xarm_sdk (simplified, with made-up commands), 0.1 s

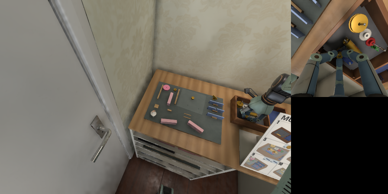R 541 -157 56, 0 0 -100, 26 -97 0, 13, tips 0 -14 147, 13 7 146, -13 7 146. Base. Camera 39 236 699, 54 20 -82, 36 -93 0
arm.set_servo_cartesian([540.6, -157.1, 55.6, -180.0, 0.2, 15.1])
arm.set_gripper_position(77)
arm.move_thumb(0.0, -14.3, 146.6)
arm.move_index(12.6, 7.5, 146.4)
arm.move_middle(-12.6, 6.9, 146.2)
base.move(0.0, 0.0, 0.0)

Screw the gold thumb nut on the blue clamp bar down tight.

arm.set_servo_cartesian([540.6, -157.1, 56.6, -180.0, 0.2, 26.1])
arm.set_gripper_position(0)
arm.move_thumb(0.0, -12.3, 145.6)
arm.move_index(9.6, 5.5, 145.4)
arm.move_middle(-9.6, 4.9, 145.2)
base.move(0.0, -0.2, 0.0)
